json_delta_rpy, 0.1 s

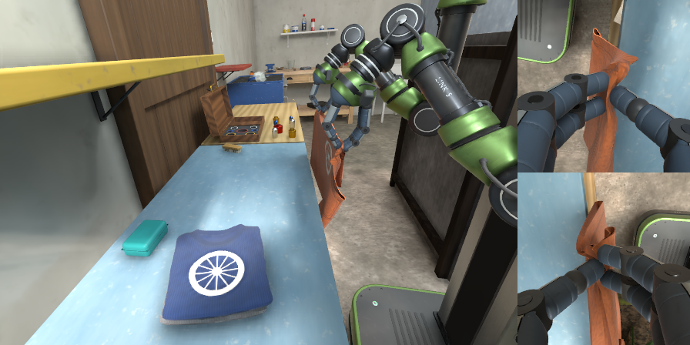R 387 -338 188, 8 1 -100, -99 -14 -8, 0, tips 0 -8 144, 12 4 146, -12 3 146. L 338 41 188, 9 1 -100, 99 14 9, 0, tips 0 13 145, 12 -4 147, -12 -4 146. Base. Camera 393 623 389, 23 -87 -43, -97 -22 -6

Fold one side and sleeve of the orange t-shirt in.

{"right": {"position": {"x": 2.1, "y": 0.2, "z": -0.5}}, "left": {"position": {"x": 2.1, "y": 0.3, "z": -0.6}, "rotation": {"roll": 0.1, "pitch": 0.2, "yaw": 0.0}}}
